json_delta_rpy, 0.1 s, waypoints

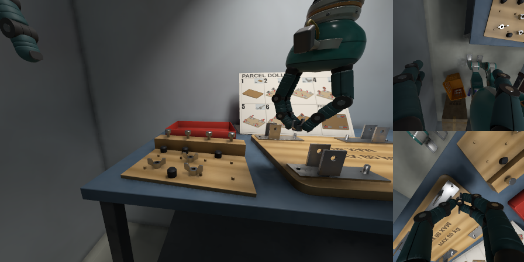R 452 -149 111, 5 4 -100, 71 70 6, 6, tips 0 -12 145, 12 13 146, -12 10 146. L 328 292 209, 0 0 -100, 0 -100 0, 126, tips 0 75 145, 12 -74 147, -12 -74 147. Base. Camera 190 12 155, 96 12 -25, 13 -99 0

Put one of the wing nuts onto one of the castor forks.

{"right": {"position": {"x": -1.1, "y": -27.8, "z": 0.0}, "rotation": {"roll": -0.4, "pitch": 0.3, "yaw": 3.1}, "grip": 0.00, "thumb": {"thumb_x": 0.0, "thumb_y": 4.3, "thumb_z": -1.5}, "index": {"index_x": 0.0, "index_y": -4.1, "index_z": -1.1}, "middle": {"middle_x": 0.0, "middle_y": -3.4, "middle_z": -1.5}}, "left": {"position": {"x": 0.1, "y": 0.1, "z": -0.1}, "rotation": {"roll": 0.1, "pitch": 0.0, "yaw": 0.0}}, "base": {"forward": -0.2, "left": 0.5, "turn_left": 0.0}}
